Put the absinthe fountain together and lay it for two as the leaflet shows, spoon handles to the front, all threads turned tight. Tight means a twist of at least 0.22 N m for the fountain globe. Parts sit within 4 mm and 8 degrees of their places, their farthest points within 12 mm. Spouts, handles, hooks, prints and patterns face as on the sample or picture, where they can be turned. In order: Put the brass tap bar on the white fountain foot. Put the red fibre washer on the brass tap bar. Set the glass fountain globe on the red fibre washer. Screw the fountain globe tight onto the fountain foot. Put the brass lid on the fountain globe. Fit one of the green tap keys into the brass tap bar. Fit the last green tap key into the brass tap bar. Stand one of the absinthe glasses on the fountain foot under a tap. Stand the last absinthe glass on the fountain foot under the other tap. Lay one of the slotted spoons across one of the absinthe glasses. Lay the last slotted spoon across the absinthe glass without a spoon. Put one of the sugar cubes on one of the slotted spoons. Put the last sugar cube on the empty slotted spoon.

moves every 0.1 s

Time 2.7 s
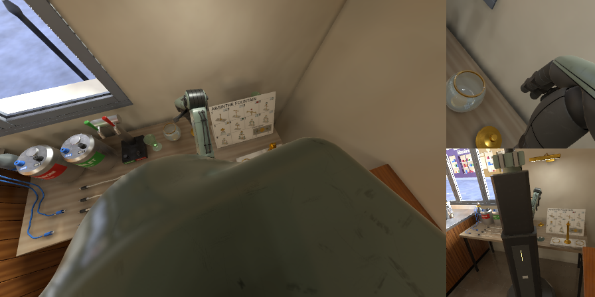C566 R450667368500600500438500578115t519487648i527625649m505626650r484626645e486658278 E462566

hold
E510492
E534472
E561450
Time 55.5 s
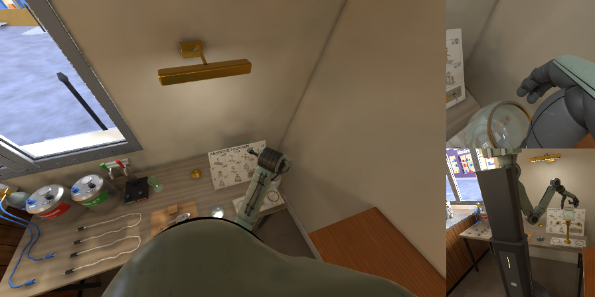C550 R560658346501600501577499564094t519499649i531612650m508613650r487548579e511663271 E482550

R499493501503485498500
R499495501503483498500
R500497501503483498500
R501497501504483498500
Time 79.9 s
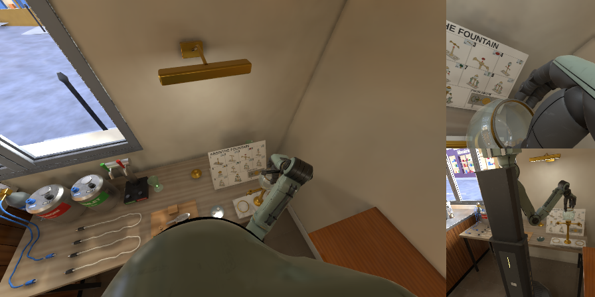C550 R560663346500600500517500599072t520510649i531600650m508601650r487550570e517663268 E482550

R500500500500513500500
R500500500500516500500
R500500500500518500500r499501499
R500500500500518499500
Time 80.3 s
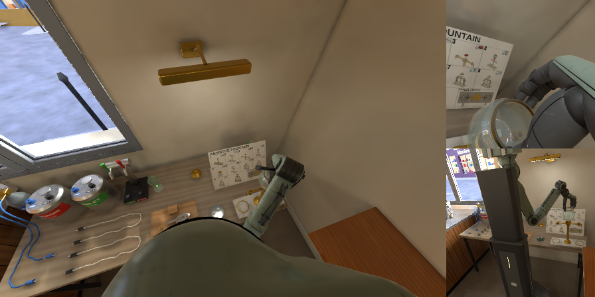C550 R560663346500600500539500592072t519510649i531600650m508601650r486551568e514664266 E482550

R500500500500518499500
R500500500500517500500
R500500500500517500500
R500500500499518500500
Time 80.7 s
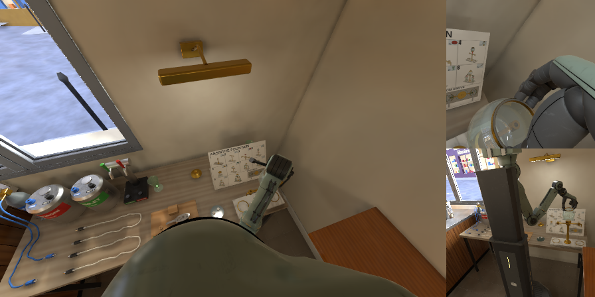C550 R560663346500600501562500578072t519510649i531600650m508601650r486551568e511664266 E482550

R500500500499518500500
R500500499500517500500
R500500499500517500500
R500500500500517500500
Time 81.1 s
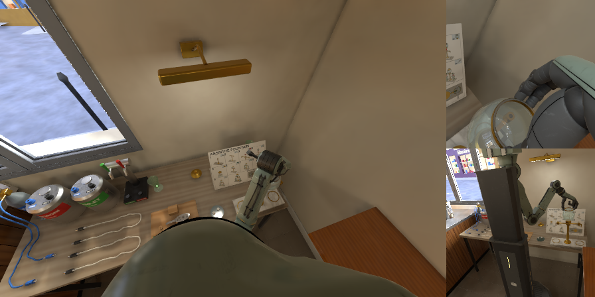C550 R560663346500600500581500559072t519510649i531600650m508602650r486551568e509664268 E482550

R500500499499517500500
R499500499499514500500
R499500500500510500500
R499500499500506500500
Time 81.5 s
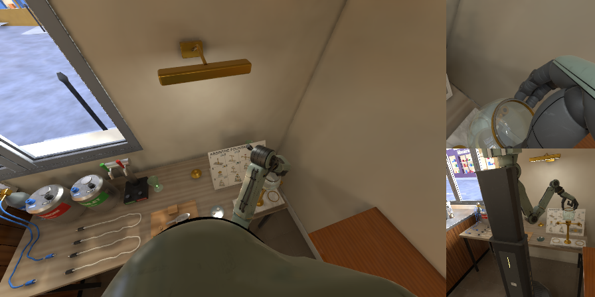C550 R560663346500600500592500540072t519510649i531600650m508602650r486551568e508663271 E482550

Rt502516499
hold
hold
R500500499500502500500
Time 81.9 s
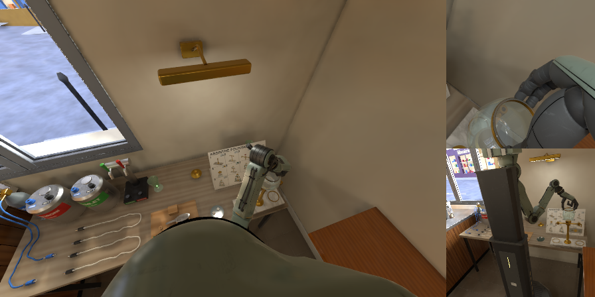C550 R560663346500600500593500538071t520510649i531600650m508602650r486551568e508663272 E482550

R499500500500505500500
R499500500499508500500
R500500500499510500500
R499500500500509500500
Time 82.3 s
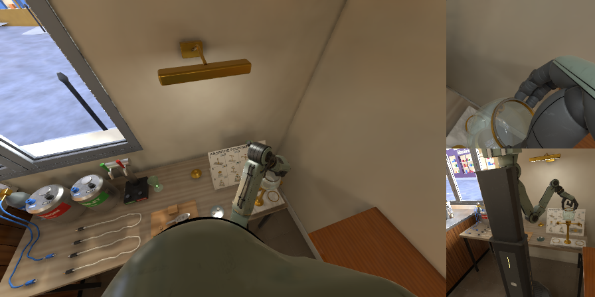C550 R560663346500600500596500527072t520510649i531600650m508602650r486551568e508662274 E482550

R499499499500506500500
hold
hold
R499500500500500500500t500512500i499493500m500494499
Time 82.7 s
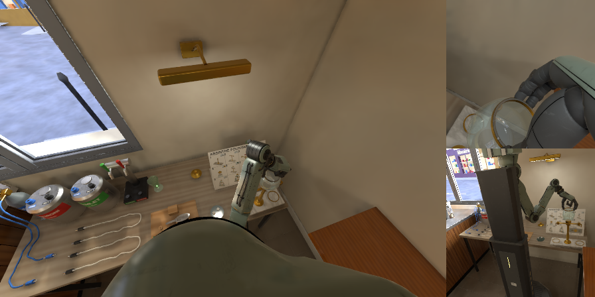C550 R560663346500600500598500522072t520511649i531601650m508602650r486551568e507662275 E482550

Rt500504500i500498500m500498500
Rt500499500i500501500m500501500
hold
Rt500499500
Rt500499500i500501500m500501500
Rt500497500i500503500m500503500
Rt500494500i500507500m500507500r500499503
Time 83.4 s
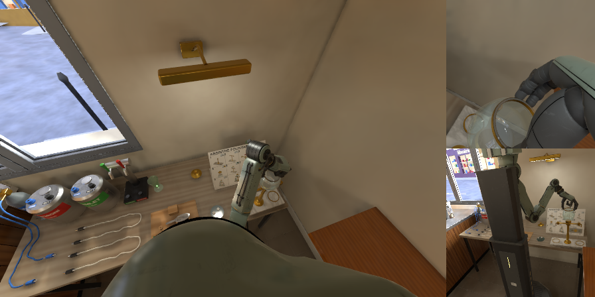C550 R559663346500600500598500522077t520508649i531604650m508605650r486551568e508662275 E482550

Rt500491500i500509500m500509500r501498507
Rm500505500r501497508
Rr500499507
Rt499499500r500500505
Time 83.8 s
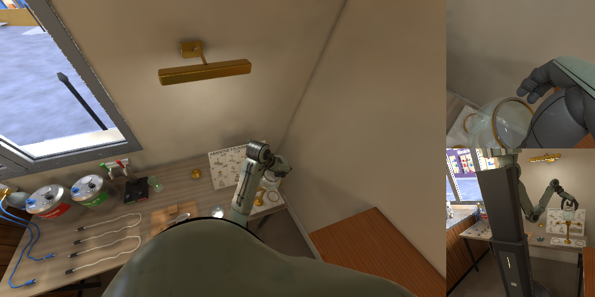C550 R559663346500600500598500522094t520499649i531613650m508613650r487548576e508662275 E482550

Rr500500503
hold
hold
R500492499
